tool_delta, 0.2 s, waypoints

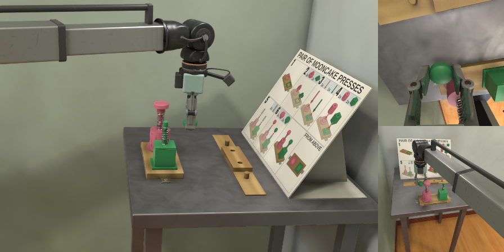R 33 428 1247, 0 100 0, 1 0 -100, 37. Camera 512, 2 33 94, 100 -7 0

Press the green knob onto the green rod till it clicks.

R485534449500500496490
